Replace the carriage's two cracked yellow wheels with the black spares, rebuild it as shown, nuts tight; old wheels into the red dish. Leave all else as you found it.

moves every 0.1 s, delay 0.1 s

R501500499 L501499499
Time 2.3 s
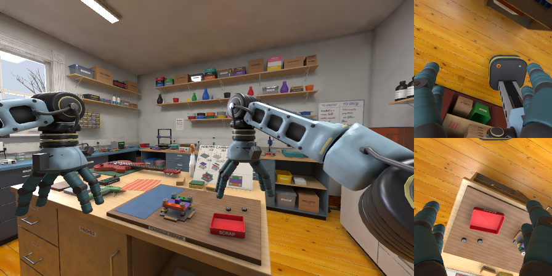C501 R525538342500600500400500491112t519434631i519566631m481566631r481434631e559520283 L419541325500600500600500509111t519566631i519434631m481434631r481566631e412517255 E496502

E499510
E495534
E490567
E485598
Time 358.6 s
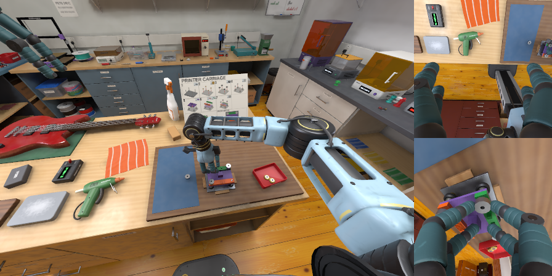C544 R508623330528596495518500598016t519483630i519515630m481510629r481490629e566561313 L409523319500600500598500519111t519566631i519434631m481434631r481566631e410500248 E490545

R500499498500503500500t500530482i500458469m500464472r500536472
R499499496500522500500t500529483i500459470m500470476r500530476
R498499494500544500500t500529483i500458469m500469476r500531476
R497499494500560500500e504504499
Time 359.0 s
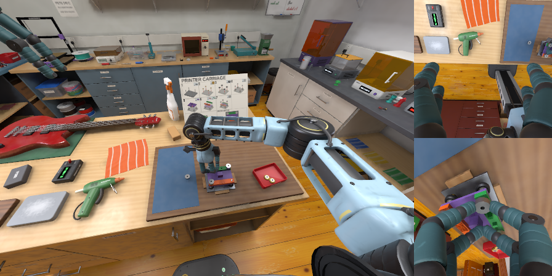C544 R508623329527596489537500593013t518485629i519514630m481505626r481495626e566562313 L409523319500600500598500519111t519566631i519434631m481434631r481566631e410500248 E490545

R496499494500568500500e509506498
R494499495500570500500
R494499496500571501500
R493499497500572501500
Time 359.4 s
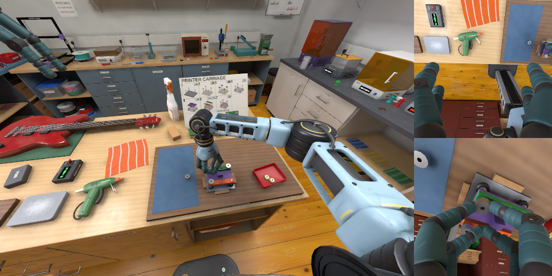C544 R506623327514596475587500549013t518485629i519514630m481505626r481495626e568564312 L409523319500600500598500519111t519566631i519434631m481434631r481566631e410500248 E490545

R493499499500572500500
R493499501500572500500
R493500503500571500500
R494500504500571501500
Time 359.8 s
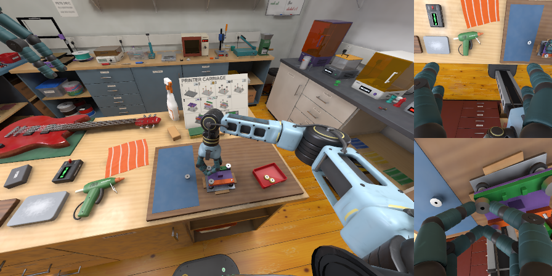C544 R503623327492596473596500470013t518485629i519514630m481505626r481495626e576566310 L409523319500600500598500519111t519566631i519434631m481434631r481566631e410500249 E490545

R495500505500572501500
R497500507500572501500
R498500507500572501500
R500500508500571501500
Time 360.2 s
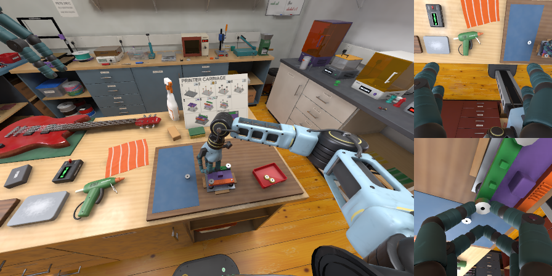C544 R500624329473596490535500406013t518485629i519514630m481505626r481495626e586568307 L409523319500600500598500519111t519566631i519434631m481434631r481566631e410500249 E490545

R501500508500569501500e510498496
R502500506500558501500
R502499505501545501500
R502500503501530501500
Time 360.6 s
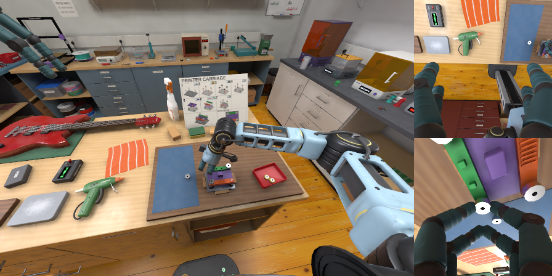C544 R500623332473596509468500405013t518485629i519514630m481505626r481495626e589567306 L409523319500600500598500519111t519566631i519434631m481434631r481566631e410500249 E490545

hold
R501499500500500500500
R500499498500488500500
R500499498500487500500
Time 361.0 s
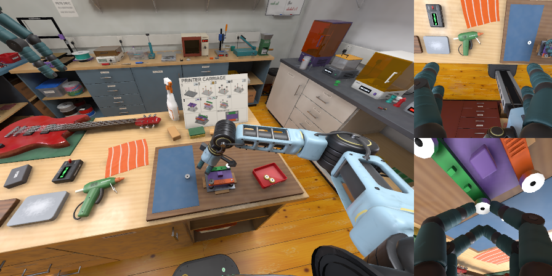C544 R500623332473596511461500408013t517485629i519514630m481505626r481495626e589568306 L409523319500600500598500519111t519566631i519434631m481434631r481566631e410500249 E490545

hold
R501499499
hold
hold
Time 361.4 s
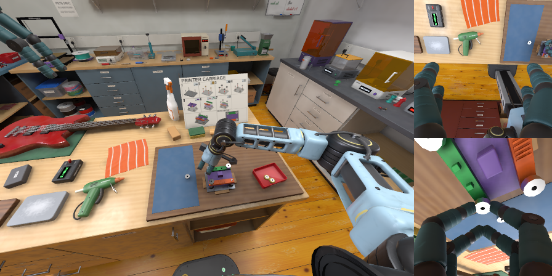C544 R500623332472596509467500405013t518485629i519514630m481505626r481495626e589568306 L409523319500600500598500519111t519566631i519434631m481434631r481566631e410500249 E490545

hold
Rt501515494i499475488m500483490r500517490
R501497499t499500500i500501500m500501500r500501500
R501491499t500498500i500502500m500502500r500498500
R499485499501497500500t500496500i500504500m500503500r500496500
R492481496501482500500t501489501i500510500m500513502r500486502
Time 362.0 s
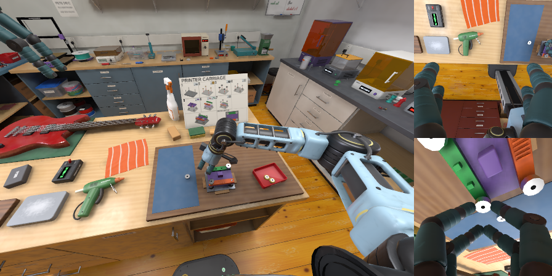C544 R500621332472596509468500405019t518482630i519518631m481508627r481493627e589567306 L409523319500600500598500519111t519566631i519434631m481434631r481566631e410500248 E490545

R483481493500464500500t501486501i500514500m500520503r500479503
R471485489500446500500m500519503r500481503
R463491487500434500500i500507500m500514502r500486502
R459498486500427500500
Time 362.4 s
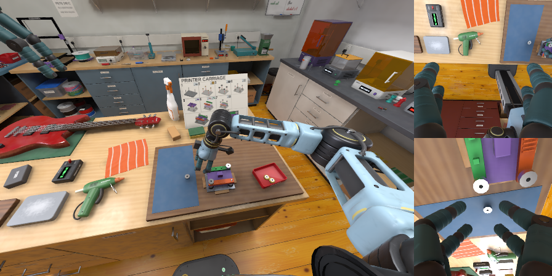C544 R494617329471596497509500400044t518469631i519530631m481526630r481474630e585565308 L409523319500600500598500519111t519566631i519434631m481434631r481566631e409500249 E490545

R460505486500424500500
R467517487500424501500m500502500r500498500
R475528489500424501500
R487536491500426501500r500499500
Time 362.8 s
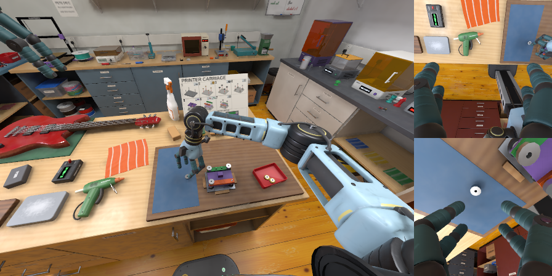C544 R481621324486596474587499450047t519469631i519532631m481531631r481469631e561567312 L409523319500600500598500519111t519566631i519434631m481434631r481566631e410499248 E490545

R496537494501432501500
R501529497501452501500
R502518498
R502509499
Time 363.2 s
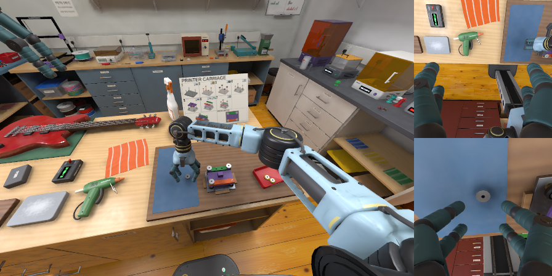C544 R480631323503595470600500509047t519469631i519532631m481532631r481468631e550569310 L409523319500600500598500519111t519566631i519434631m481434631r481566631e410499248 E490545

hold
R502501499501499500500
hold
hold
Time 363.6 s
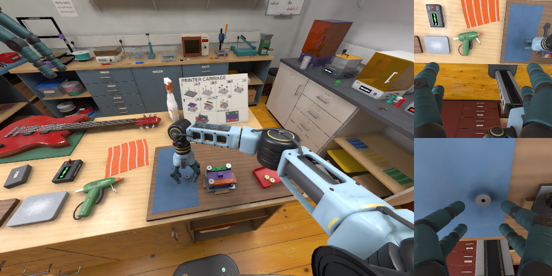C544 R480632323504596471599500512047t519469631i519532631m481532631r481468631e549570310 L409523319500600500598500519111t519566631i519434631m481434631r481566631e410499248 E490545

R501506500500498500500t500505500i500494500m500494500r500506500
R502511500500497501500t500511500i500488500m500488500r500512500
R502511499500497501500t500511500i500488500m500488500r500512500
R502507499t500511500i500488500m500488500r500512500
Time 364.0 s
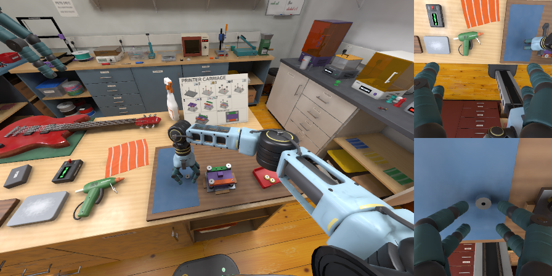C544 R481635323504596471599500514029t519478631i519522631m481522631r481478631e549571310 L409523319500600500598500519111t519566631i519434631m481434631r481566631e410500248 E490545

R502503499500499500500t500501500i500498500m500498500r500502500
Rt500504499i500493498m500493498r500507498
Rt500504500i500495500m500495500r500505500
Rt500504500i500496500m500496500r500504500
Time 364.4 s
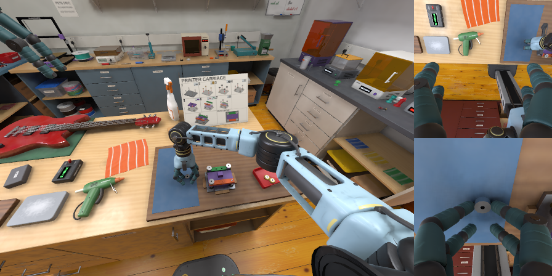C544 R481636323504596471599500515018t519483631i519516631m481515630r481485630e549571310 L409523319500600500598500519111t519566631i519434631m481434631r481566631e410500248 E490545

Rt500499500i500500501m500501500r500499500
Rt500502499i500494498m500497499r500503499
Rt500506498i500489496m500492497r500508497
Rt500508497i500487495m500490496r500510496
R501496499i500489495
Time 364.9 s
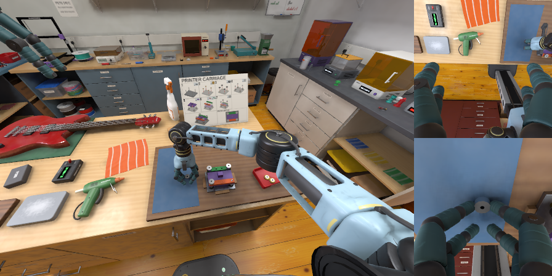C544 R481636323504596471599500515017t519483631i519516631m481512630r481488630e549571310 L409523319500600500598500519111t519566631i519434631m481434631r481566631e410500248 E490545

R502490500500497500500t500509497i500487495m500494498r500506498
R504477500500482500500m500496499r500504499
R508464500500464500500
R514453500500445500500
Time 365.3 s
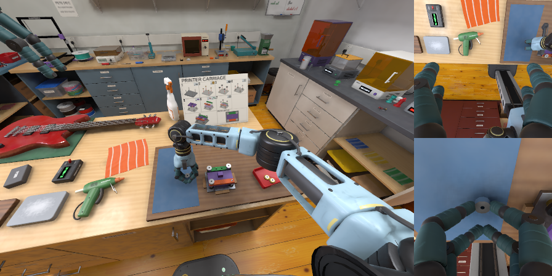C544 R481633323506596471598500520015t519484630i519515631m481506628r481494628e549570310 L409523319500600500598500519111t519566631i519434631m481434631r481566631e410499248 E490545

R522447501500433500500
R535453500500427500500e517462507
R548464499500424499500e533463507
R558479498500423498500e547470505
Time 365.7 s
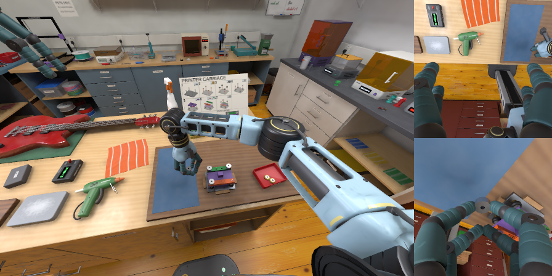C544 R488618324521596482563500577015t519484630i519515631m481507628r481494628e550560312 L409523319500600500598500519111t519566631i519434631m481434631r481566631e410500248 E490545

R563489498500423498500
R564496498499423498500
R563498497499423498500
R560500496499424498500
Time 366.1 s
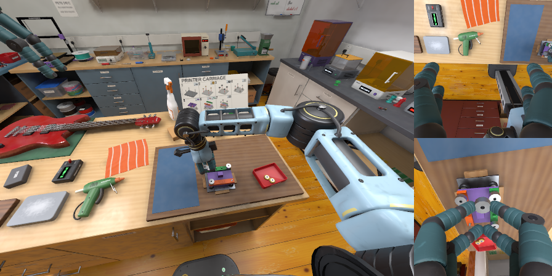C544 R507612325527596506482499598015t519484630i519515631m481507628r481494628e567551313 L409523319500600500598500519111t519566631i519434631m481434631r481566631e410500248 E490545

R555503494500427498500
R545508494500437499500
R532512494500449499500
R519512496500467499500
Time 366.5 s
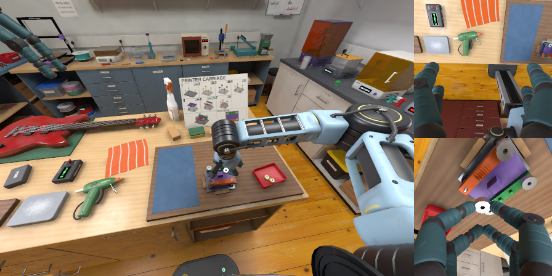C544 R524613325515596525415499553015t519484630i519515631m481506628r481494628e591549306 L409523319500600500598500519111t519566631i519434631m481434631r481566631e409500248 E490545

R508510498
R503507499499494499500
hold
hold
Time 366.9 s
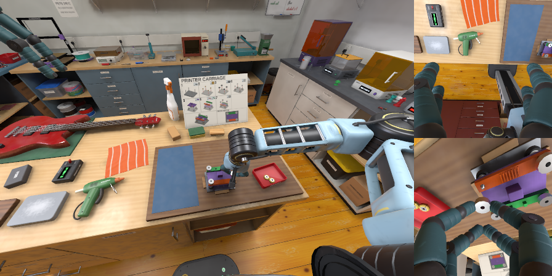C544 R529617325508596528404500527015t519484630i519515631m481507628r481494628e599551302 L409523319500600500598500519111t519566631i519434631m481434631r481566631e409500249 E490545

hold
hold
R498503494
R497506491501500500500
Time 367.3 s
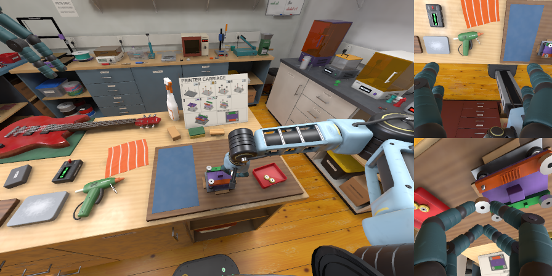C544 R529617325508596528404500527015t519484630i519515631m481507628r481494628e599551302 L409523319500600500598500519111t519566631i519434631m481434631r481566631e409500249 E490545

R497509491
R499509494
R500508497
R500507498
